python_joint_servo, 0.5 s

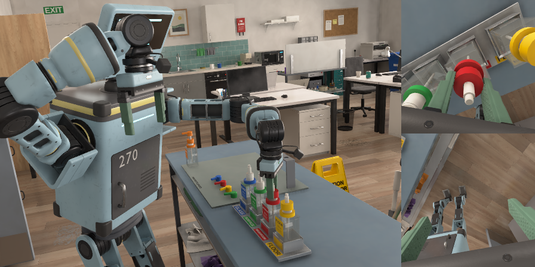R joints 146 50 -96 101 -55 112 -124, 361 -269 1335, 0 0 -100, 0 -100 0, 110. L joints 98 26 -91 82 -92 88 -121, 522 132 1010, -1 0 -100, 6 -100 0, 36. Torso joints 505. Base. Camera 886 -921 1515, -49 84 -25, 87 48 -9
right.servo_j([2.547, 0.871, -1.680, 1.760, -0.958, 1.947, -2.159])
right.gripper.move(0.110)
left.servo_j([1.709, 0.449, -1.586, 1.425, -1.600, 1.538, -2.106])
left.gripper.move(0.036)
torso.move(0.505)
base.move(0.000, 0.000, 0.000)

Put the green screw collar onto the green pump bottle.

left.servo_j([1.712, 0.449, -1.584, 1.425, -1.598, 1.542, -2.100])
left.gripper.move(0.052)
